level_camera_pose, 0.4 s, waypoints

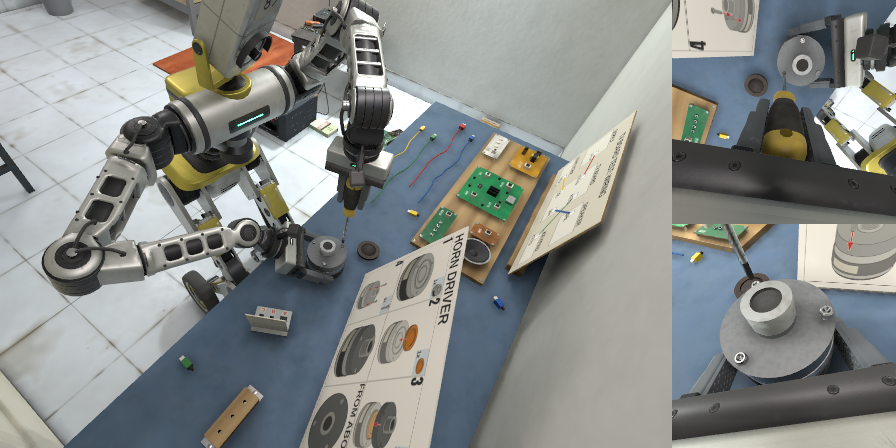R 49 733 494, 87 50 7, 8 0 -100, 92. L 85 536 511, 0 100 0, -93 0 37, 32. Base. Camera 1538, 8 77 64, 99 -10 0
R512683373587550507508500400092 L521634378500600500407500537032 B500500500

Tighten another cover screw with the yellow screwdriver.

R512683374586550507508500400088 L521636378500600500407500538018
